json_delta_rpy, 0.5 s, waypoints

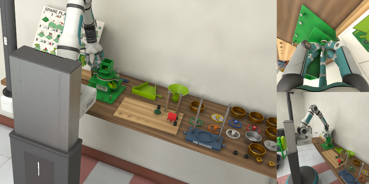R 541 76 132, 0 -23 -97, 95 -31 7, 26, tips 0 -21 146, 21 -6 147, 13 17 147, -12 17 146, -21 -7 146. Base. Camera -1106 -655 1119, 82 22 -53, 34 -93 13

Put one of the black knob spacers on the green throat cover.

{"arm": {"position": {"x": -2.3, "y": -17.8, "z": 90.8}, "rotation": {"roll": 0.9, "pitch": 0.1, "yaw": 0.3}, "thumb": {"thumb_x": 0.0, "thumb_y": -0.4, "thumb_z": 0.6}, "index": {"index_x": 0.0, "index_y": -1.0, "index_z": 0.0}, "middle": {"middle_x": 0.2, "middle_y": 0.2, "middle_z": -0.6}, "ring": {"ring_x": -0.6, "ring_y": 0.5, "ring_z": -0.5}, "little": {"little_x": 0.0, "little_y": -0.4, "little_z": 0.0}}, "base": {"forward": 0.1, "left": -0.2, "turn_left": -0.1}}
